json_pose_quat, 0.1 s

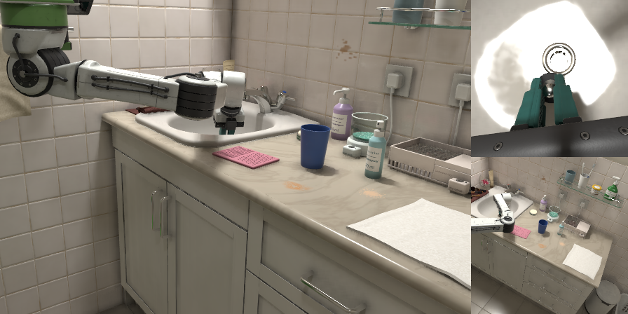R 920 43 780, 16 36 -92, 91 -42 0, 16. Camera 41 -1123 1204, 59 74 -31, 79 -61 4
{"arm": {"position": [0.920, 0.043, 0.780], "rotation": [0.108, -0.824, -0.530, -0.168], "gripper": 0.016}}

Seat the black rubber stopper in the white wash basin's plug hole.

{"arm": {"position": [0.931, 0.054, 0.768], "gripper": 0.000}}
